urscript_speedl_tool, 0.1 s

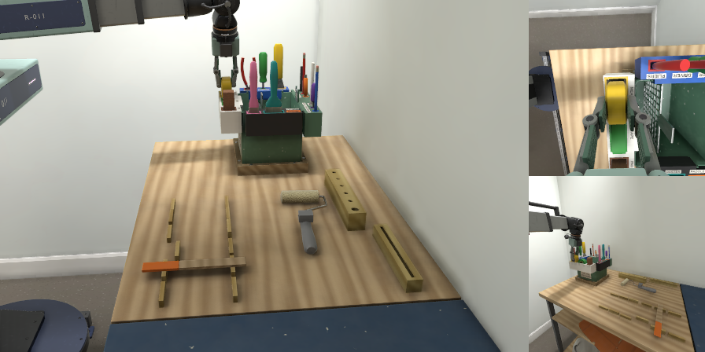R -106 345 1427, -2 98 22, 99 0 11, 27. Base. Camera 560, 0 41 91, 100 0 0

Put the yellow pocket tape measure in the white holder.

speedl(in_tool([-0.006, 0.002, 0.026, 0.00, 0.00, 0.00]), a=5)
rq_move(255)
set_base([0.000, 0.000, 0.00])
